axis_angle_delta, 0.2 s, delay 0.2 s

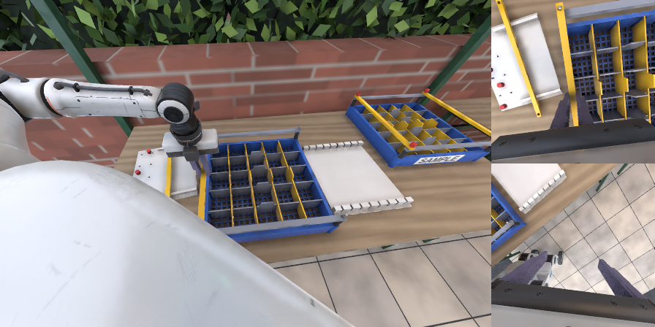R 350 -370 296, 0 1 -100, -8 -100 -1, 128. L 333 335 122, 8 6 -99, 64 -77 1, 15. Base. Head 33 50. Camera 135 42 551, 54 35 -77, 54 -84 0

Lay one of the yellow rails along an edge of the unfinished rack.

left position: 0.0 0.0 -0.7; rotation: 0.48 0.07 -0.87 0.1; gripper: 3.0
base: 0.0 0.0 0.0
